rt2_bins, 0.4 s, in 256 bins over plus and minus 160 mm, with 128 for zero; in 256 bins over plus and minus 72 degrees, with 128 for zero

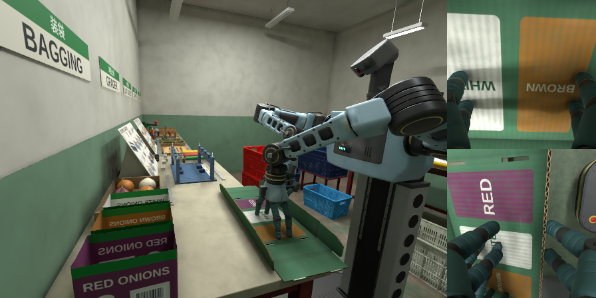R 403 -63 859, 28 -2 -96, -96 5 -28, 48, tips 19 -31 131, 19 33 131, -19 33 131, -19 -31 131. L 484 48 814, 0 0 -100, 1 100 0, 112, tips 19 66 131, 19 -66 131, -19 -66 130, -19 66 131. Base. Camera 818 548 1158, -31 -93 -19, -95 31 3

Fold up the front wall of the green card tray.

0 149 126 119 129 134 129 187 128 128 128 128 127 128 128 126 128 128 128 128 128 128 128 128 128 128 0 128 128 128 128 128 128 128 128 128 128 128 128 128 128 128
